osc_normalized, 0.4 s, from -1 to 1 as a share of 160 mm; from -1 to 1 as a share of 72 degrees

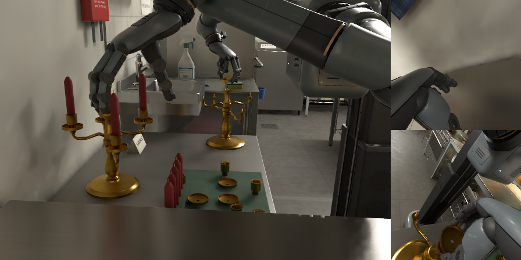R 310 -334 1067, -2 -1 -100, -70 71 1, 50, tips 17 14 123, 27 80 125, 6 81 124, -14 42 57. L 461 489 1162, 0 0 -100, -82 -58 0, 96, tips 17 13 122, 29 -106 123, 6 -107 125, -18 -107 121. Base. Camera 321 1035 1280, 8 -95 -30, -100 -8 1

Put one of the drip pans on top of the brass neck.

[-0.002, 0.000, -0.058, -0.003, 0.001, 0.000, 0.27, 0.000, 0.000, 0.000, 0.000, 0.000, 0.000, 0.000, 0.000, 0.000, 0.000, 0.000, 0.000, 0.000, 0.000, 0.000, 0.000, 0.000, 0.000, -1.00, 0.000, 0.000, 0.000, 0.000, 0.000, 0.000, 0.000, 0.000, 0.000, 0.000, 0.000, 0.000, 0.000, 0.000, 0.000]
